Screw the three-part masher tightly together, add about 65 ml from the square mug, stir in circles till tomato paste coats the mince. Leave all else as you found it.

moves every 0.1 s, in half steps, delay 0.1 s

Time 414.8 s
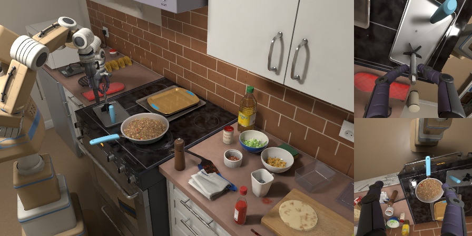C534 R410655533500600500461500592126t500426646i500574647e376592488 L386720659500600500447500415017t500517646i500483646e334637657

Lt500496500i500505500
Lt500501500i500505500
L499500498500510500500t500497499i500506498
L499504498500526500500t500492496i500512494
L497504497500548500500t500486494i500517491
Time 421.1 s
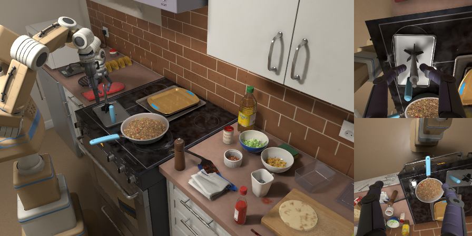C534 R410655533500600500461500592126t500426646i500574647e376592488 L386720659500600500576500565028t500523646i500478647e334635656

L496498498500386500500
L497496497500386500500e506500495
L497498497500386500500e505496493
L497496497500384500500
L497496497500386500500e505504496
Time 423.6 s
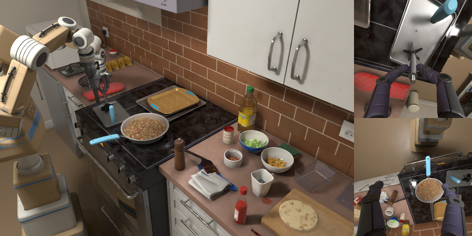C534 R410655533500600500461500592126t500426646i500574647e376592488 L386720659500600500448500415014t500515646i500484647e334637657

L497498497t500498499i500502499
L497500497t500495497i500508496
L497504497500508500500t500490495i500514493
L499504498500522500500t500488495i500518493
L497502497500542500500t500488495i500518493
L499502496500564500500t500488495
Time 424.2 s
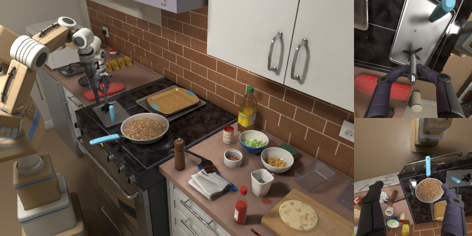C534 R410654533500600500461500592126t500426646i500574647e376592488 L386721659500600500442500419010t500513645i500487646e334637657

L499502496500582500500i500518492
L497502497500598500500t500488495
L497504497500606500500
L496502495500608500500
L496502495500608500500
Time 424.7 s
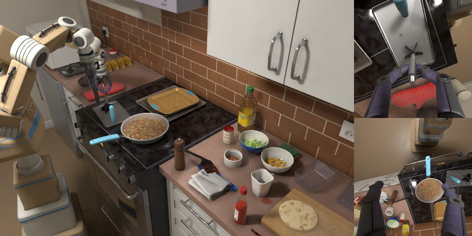C534 R410655533500600500461500592126t500426646i500574647e376592488 L387721659500600500401500485009t500513645i500487646e334635656

L496504495500610500500
L495504497501610502500
L493502495501608502500
L495504497498608501500
L496502498498608501500
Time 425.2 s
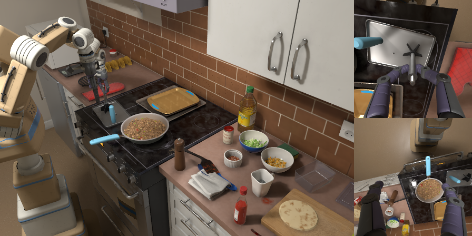C534 R410655533500600500461500592126t500426646i500574647e376592488 L387721659500600500435500576009t500513645i500487646e334631654

L494502500501610502500
L494504500503610500500
L496504498500610500500
L496504498500608500500
L496504501500606500500
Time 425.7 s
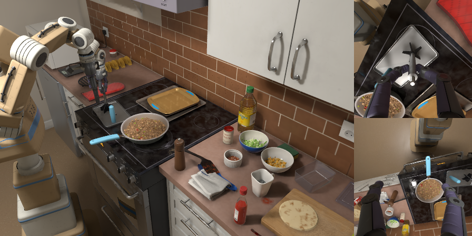C534 R410655532500600500461500592126t500426646i500574647e376592488 L387721658500600500531500595009t500513645i500487646e335627651

L496504501500608500500
L496504501500608500500
L496504501500608500500
L497504500500610500500
L497504500502606499500
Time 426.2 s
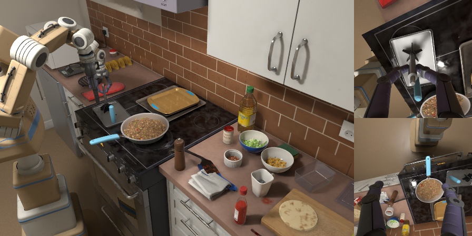C534 R410655532500600500461500592126t500426646i500574647e376592488 L386721659500600500597500523009t500513645i500487646e335625650

L497504500502608499500
L497502500500606500500
L499502498500606500500
L499504498500610500500
L499502498500610500500
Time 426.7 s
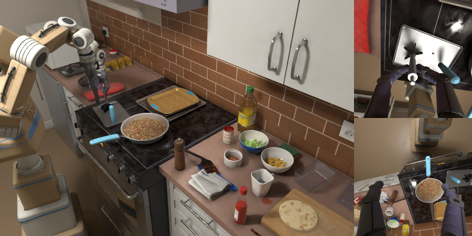C534 R410655533500600500461500592126t500426646i500574647e376592488 L386721659500600500572500431009t500512645i500487646e335625650

L497502497500608500500
L497504497500608500500
L497502497500606500500
L496502495500582500500
L498502494500538500500
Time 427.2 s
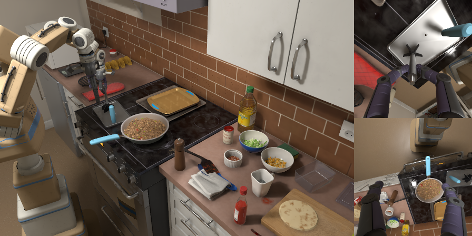C534 R410655533500600500461500592126t500426646i500574647e376592488 L386721659500600500479500402009t500512645i500487646e335625650

hold
hold
L497498497500500500500
hold
L499498498
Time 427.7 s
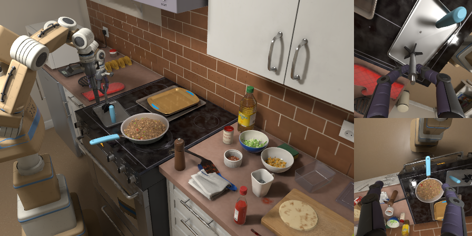C534 R410655533500600500461500592126t500426646i500574647e376592488 L387721659500600500463500407009t500513645i500487646e335625650

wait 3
Lt500492497i500512496
Lt500498499i500503499
Lt500502500i500499500
L497498497t500503500i500497500
Lt500507500i500493500
Lt500517500i500482500
Lt500515500i500485500
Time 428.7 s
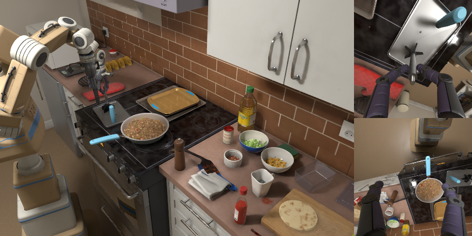C534 R410655533500600500461500592126t500426646i500574647e376592488 L387721659500600500463500407017t500517646i500483646e335625650

Lt500509500i500491500
hold
hold
L497494497500496500500
L497488497500486500500
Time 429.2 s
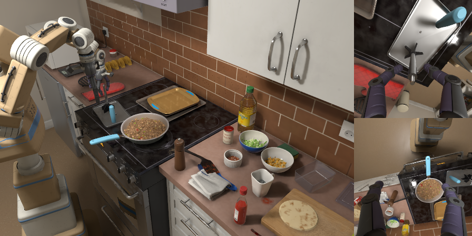C534 R410654533500600500461500592126t500426646i500574647e376592488 L387721659500600500464500407045t500531646i500470646e335625650

L497482497500470500500e501512507
L497478497500446500500e499522514
L496474498500424500500e499524514
L496464498498402501500e501520510
L497458497497392500500e503504500
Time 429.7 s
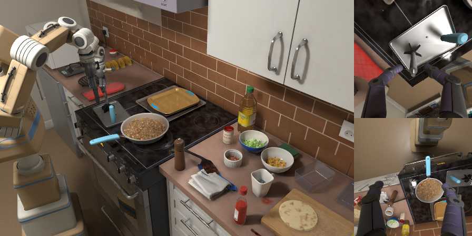C534 R410655533500600500461500592126t500426646i500574647e376592488 L386716659501600500513500401045t500531646i500470646e333627653

L498458494500388500500e505496493
L501458492500388500500e507488486
L501460486500384500500e510482481
L503462482500384500500e510482478
L506468476500386500500e513482475
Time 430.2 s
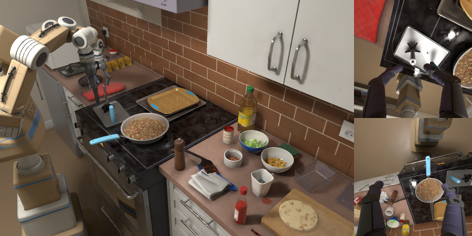C534 R410654533500600500461500592126t500426646i500574647e376592488 L387705657501600500593499464045t500531646i500470646e333625653

L509476471498386501500e516486473
L512486465499386498500e522492473
L514494458500384500500e519498473
L514498456500386500500e523502472
L514498456499386498500e523504475
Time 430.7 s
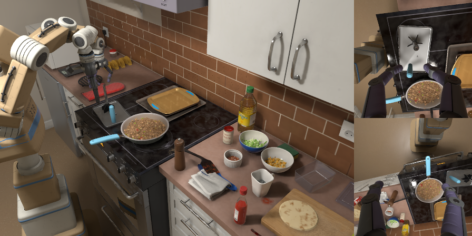C534 R410655533500600500461500592126t500426646i500574647e376592488 L391701649501600501574499567045t500531646i500470646e335621647

L514500458499386498500e522504473
L513502460500384500500e522504470
L513506460498386501500e523510472
L513512460499386498500e524514476
L512516463499384498500e521516479
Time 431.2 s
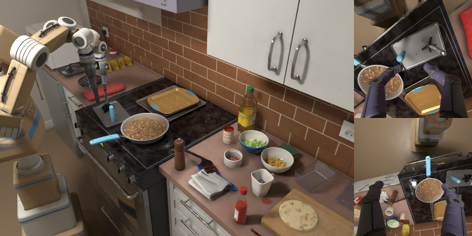C534 R410655533500600500461500592126t500426646i500574647e376592488 L396702638500600501476499597045t500531646i500470646e341622640

L509520465499384498500e521518479
L509524471499386498500e520522483
L507528475499384498500e521526487
L504530478500386500500e518524487
L504528480500390500500e518530490
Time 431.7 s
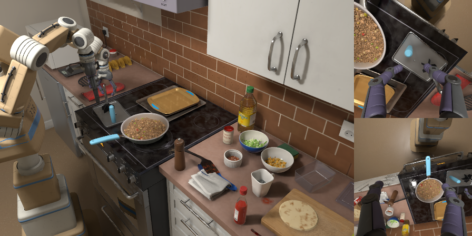C534 R410654533500600500461500592126t500426646i500574647e376592488 L399710629499600500403499522045t500531646i500470646e345626636

L502524485499404498500e513528497
L501522489499420498500e510518494
L501516492500446500500e509518492
L499514493500466500500
L498506494500486500500
